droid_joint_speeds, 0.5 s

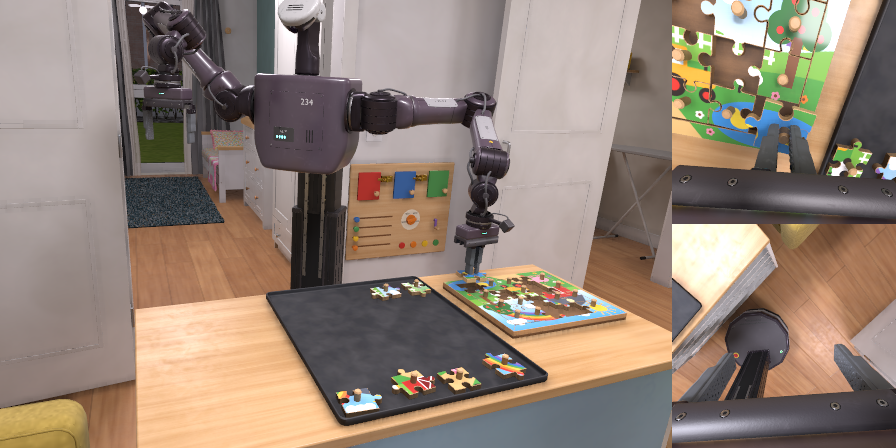R joints -9 136 36 125 -75 48 150, 366 -248 384, 0 0 -100, 0 -100 0, 110. L joints 82 125 -107 117 -67 -6 126, 174 528 80, 0 -1 -100, 71 -70 0, 11. Torso joints 760. Base. Camera 1464 525 547, -92 -27 -28, -29 95 5

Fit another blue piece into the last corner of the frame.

[0.01, 0.00, 0.00, 0.00, 0.00, 0.00, 0.00, 0.00, -0.01, 0.08, -0.07, -0.01, 0.08, -0.01, 0.01, 1.00, -0.001, 0.000, 0.000, 0.000]
